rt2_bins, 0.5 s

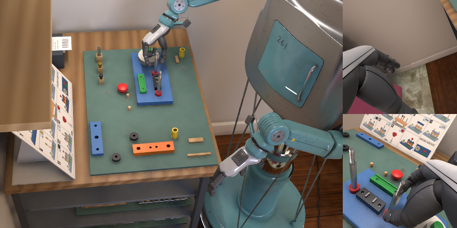R 278 -439 875, 10 40 -91, 97 -23 0, 19, tips 16 23 125, 16 70 126, 6 44 74. L 390 124 921, 0 0 -100, -100 0 0, 96, tips 15 12 123, 21 -106 124, 4 -106 125. Base. Camera 1028 626 2105, -41 -51 -76, -83 55 8

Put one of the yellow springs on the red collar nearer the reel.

0 128 128 140 128 128 128 206 128 128 128 128 129 128 128 128 128 128 128 128 128 128 128 0 128 128 128 128 128 128 128 128 128 128 128 128
